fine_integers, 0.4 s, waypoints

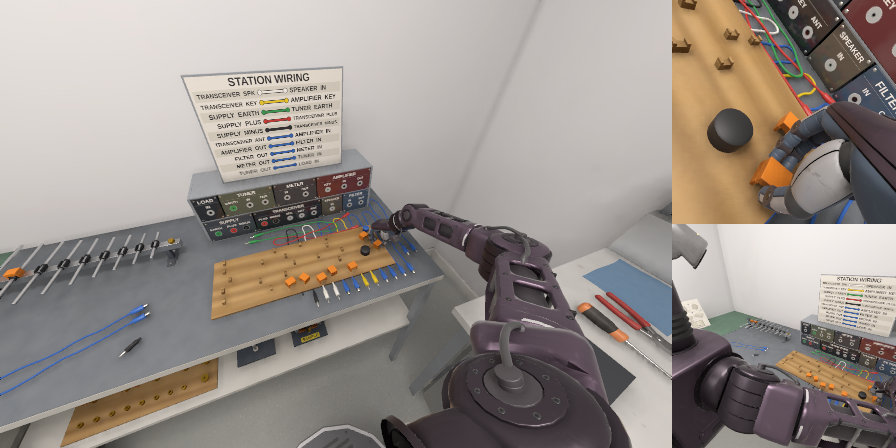R 533 -425 877, 0 0 -100, 96 27 0, 19, tips 13 22 105, 20 54 105, 6 54 106, -8 33 55, -18 33 50. Base. Head -28 42. Camera 124 -43 1454, 65 -35 -67, -47 -88 0
53311,-42475,87735,18937,25061,3,1938,1267,2206,10486,1991,5414,10528,567,5393,10561,-802,3339,5534,-1780,3257,5014,0,0,0,-4897,7344

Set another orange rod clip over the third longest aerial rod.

53270,-42572,88265,18938,25062,-1,346,1355,3347,10206,1907,5029,10429,527,5005,10332,-799,3370,5131,-1687,3310,4724,-2,4,0,-4872,7341
